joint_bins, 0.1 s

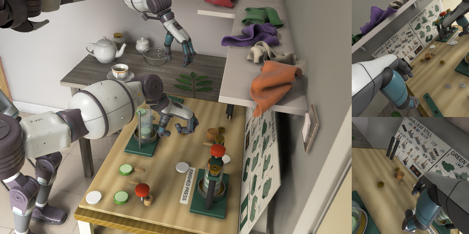R joints 102 39 -86 104 52 -59 46, 765 -28 117, 1 1 -100, 89 46 1, 31, tips 24 22 135, 24 93 137, 8 54 93. L joints 97 77 -69 120 70 -60 28, 667 344 231, 2 0 -100, -95 31 -2, 63, tips 21 -16 153, 34 -100 155, 9 -99 155. Torso joints 451. Base. Camera 936 -907 841, -16 80 -58, 97 24 6

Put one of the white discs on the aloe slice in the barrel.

124 130 128 122 130 136 119 67 128 128 128 128 128 128 128 128 128 128 128 128 128 128 128 128 135 128 128 128 128 128 128 128 128 128 128 128 128 128
